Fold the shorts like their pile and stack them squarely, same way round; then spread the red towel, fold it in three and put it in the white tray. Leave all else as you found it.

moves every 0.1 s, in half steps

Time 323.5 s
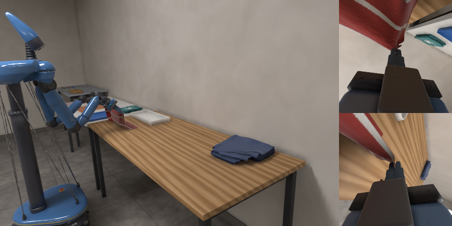C515 R395624736576565505565424504004e311635684 L342622815576537554436524573002e237642751

R483514490501500498500 L483514490503500499500
R478520485 L477518487
R477522484 L475524483501502498500
R472526484 L473526482502502497500
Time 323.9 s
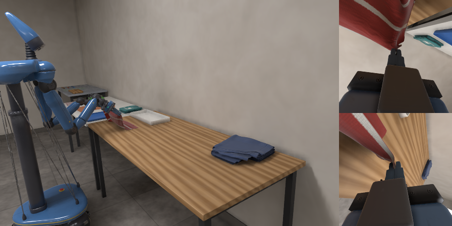C515 R391629733576565506565424504004e306638679 L337626812577536554437524574002e230642747

R471528483499502497500 L471526483
R472528481 L470528480501500498500
R472526481 L470528480501500498500
R472526481 L470528480502502497500
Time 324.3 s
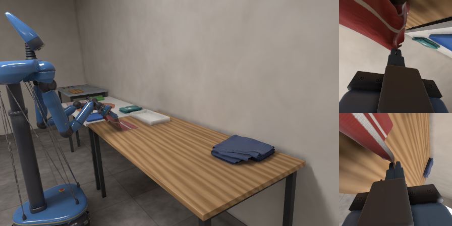C515 R384635729577564505564423504004e299640672 L331632808577534554438524574002e219641742

R472528481 L470528480
R471528483501500498500 L469528482503500499500
R471528483 L469528482503500499500
R472528481 L470530480501502498500
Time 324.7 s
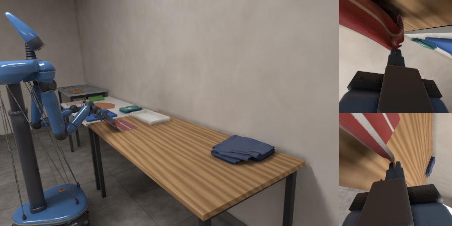C515 R378641725577563505563422504004e293642663 L324639803578531554439524575002e209639737

R472528481499500497500 L470528480
R472528481 L470528480
R472528481 L470528480
R472528481 L470528480501500498500
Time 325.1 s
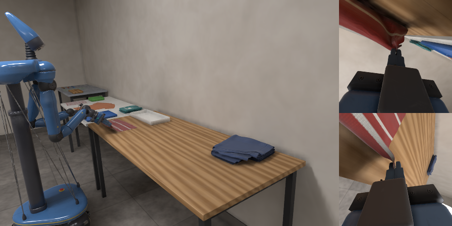C515 R371648721578562505562422504004e287642655 L317645799579531553439525576002e200636732

R472528481501502498500 L469528482
R473528482 L469528482
R472530481 L470528480500502500500
R474528481498500499500 L472526481
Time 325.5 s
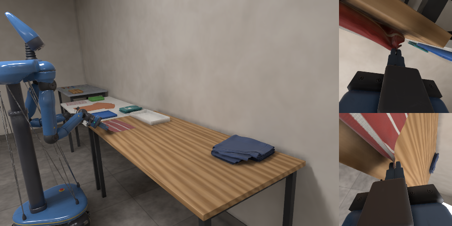C515 R365654717579561504561421503004e283641646 L310652795579530553440525576002e192632729

R477524484 L474524485
R480520486501500498500 L477522487
R484518488 L482518487503502499500
R487514490 L487512490
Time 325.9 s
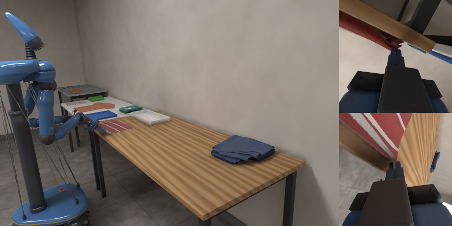C515 R361659713580560505560420503004e281640640 L305656791580529552441524577002e186629727

R491508495 L490508494500500500500
R495504497
hold
hold
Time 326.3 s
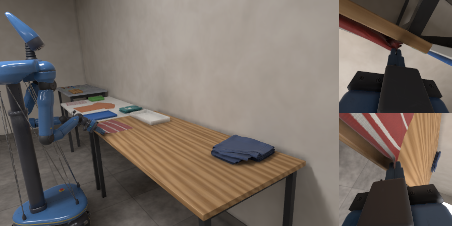C515 R359660713580560505560420503004e280640638 L304658791580529552441525577002e185628726

hold
hold
R500500500498500499518 L500500500500500500528
hold
hold
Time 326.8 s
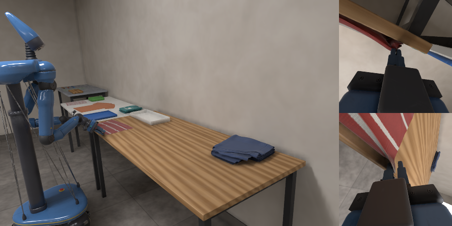C515 R359660713580560504560420504014e281640638 L304658791580529552441525577002e185628726

hold
hold
hold
R500498500 L498500499
R492496498502498501500 L493500496
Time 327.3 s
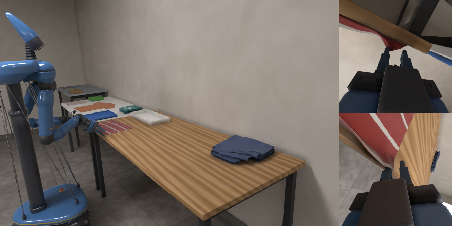C515 R359660713580560504560420504022e281640638 L304658791580529552441525577030e185628726

R482494495 L487498495
R472490489500498500500 L478496490
R468486484498496499500 L473496487499500502500
R473482487500494500500 L475494488
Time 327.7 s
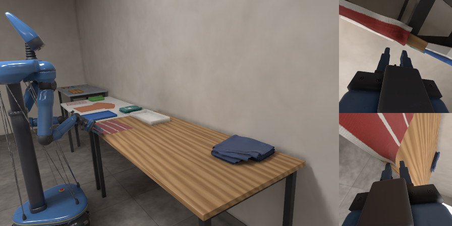C515 R355658711580560506560420504022e280639633 L300657789580530552441524577030e181625725

R482482492499494502500 L477494492
R490482494496492502500 L482492495497498501500
R494480494495490504500 L486490496495498504500
R496478495494490506500 L489484498493500505500
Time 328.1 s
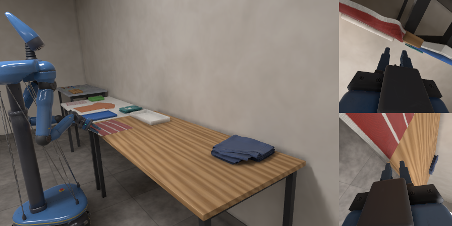C515 R351654709578562510561422510022e279637630 L295655787579532552439525576030e178622723

R499478495494488506500 L490480497493498505500
R504476493494488506500 L493474496493498505500
R504476493495490504500 L495470497493500505500
R506482494496492502500 L496476500494500503500
